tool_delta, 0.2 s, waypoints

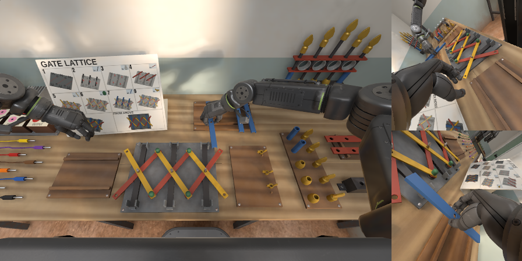R 61 525 407, 0 98 18, -100 0 -2, 15, tips 13 25 105, 20 52 106, 6 53 105, -8 34 49, -18 33 45. L -361 447 287, 0 100 0, -100 0 0, 20, tips 13 -23 104, 20 -56 105, 6 -56 105, -8 -34 56, -18 -33 50. Base. Head 0 55. Camera 597, 0 82 57, 100 0 0

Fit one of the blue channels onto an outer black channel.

R555553489499501501485t501515495i499492498m499493497r499501498l500501499 L500500500500500500500i500500500m500500500l500500500 B500500500
